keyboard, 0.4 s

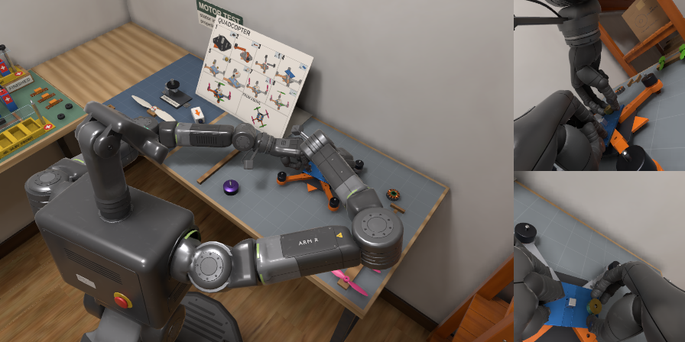R 228 894 754, 0 100 -1, 80 0 59, 23, tips 15 28 124, 24 66 125, 5 67 125, -10 42 59, -22 40 53. L 155 901 783, 60 80 -10, -79 60 14, 0, tips 21 -44 80, 17 -50 125, 6 -43 74, -10 -40 66, -22 -38 60. Base. Camera 935, 0 76 65, 100 0 0

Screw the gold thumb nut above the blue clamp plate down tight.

R> q38 x1 middle 0 1 0 ring 0 0 1
